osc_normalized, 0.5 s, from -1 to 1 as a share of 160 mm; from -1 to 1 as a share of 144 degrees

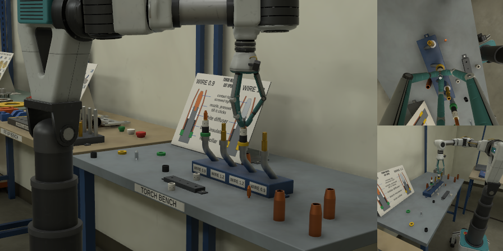R 490 -239 192, 0 0 -100, -53 85 0, 6, tips 0 -9 199, 10 3 200, -6 6 199. Base. Camera -884 -1366 482, 70 69 -17, 70 -71 1

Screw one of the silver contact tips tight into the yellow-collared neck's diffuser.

[0.000, 0.000, 0.000, 0.000, 0.000, -0.016, 0.76, 0.006, 0.038, -0.022, -0.032, -0.002, -0.023, 0.032, -0.026, -0.023, 0.000, 0.000, 0.000]
